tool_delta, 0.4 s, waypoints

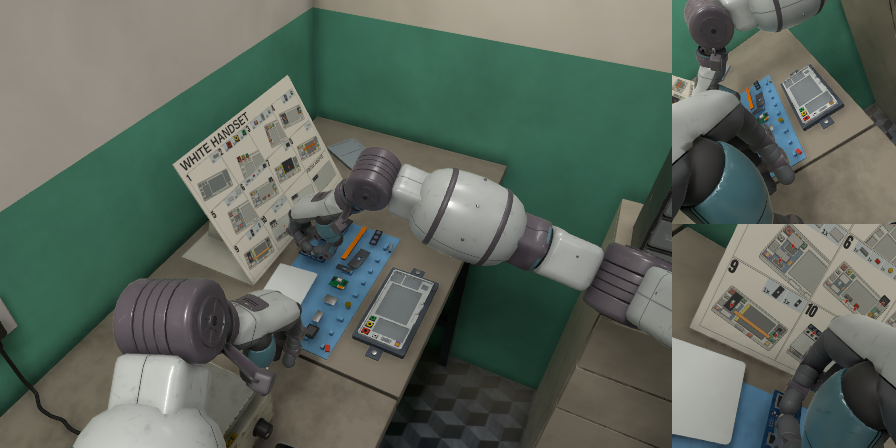R -43 764 789, 0 100 0, -81 0 59, 0, tips 24 47 134, 27 69 136, 9 53 85. L -84 632 424, 0 100 0, -45 0 -89, 30, tips 21 -33 153, 30 -83 155, 6 -83 154. Base. Camera 786, 0 66 75, 100 0 0

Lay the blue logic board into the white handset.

R517444488500500498501t501505498i501496497m500501497 L500500500t500500500i500500500m500500500
